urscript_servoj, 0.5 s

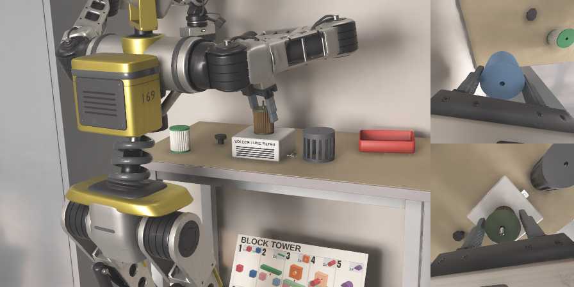R joints 99 32 -99 115 -99 88 -72, 418 -106 959, 23 -11 -97, -42 -91 0, 67. L joints 120 25 -122 68 -58 86 111, 543 190 1068, 0 0 -100, -98 21 0, 74. Torso joints 403. Base. Camera -1139 -943 1373, 81 52 -27, 53 -85 -4
servoj([1.7197, 0.5609, -1.7217, 2.0059, -1.7344, 1.5358, -1.2545]) # right
rq_move(99) # right
servoj([2.1016, 0.4425, -2.1236, 1.1797, -1.0154, 1.4969, 1.9402]) # left
rq_move(84) # left
set_torso([0.403])
set_base([0.000, 0.000, 0.0000])

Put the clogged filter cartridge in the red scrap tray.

servoj([1.7570, 0.5636, -1.6874, 2.0020, -1.6830, 1.5702, -1.2701]) # right
rq_move(137) # right
servoj([2.1022, 0.4430, -2.1235, 1.1808, -1.0155, 1.4967, 1.9406]) # left
rq_move(90) # left
set_base([0.000, 0.000, -0.0002])
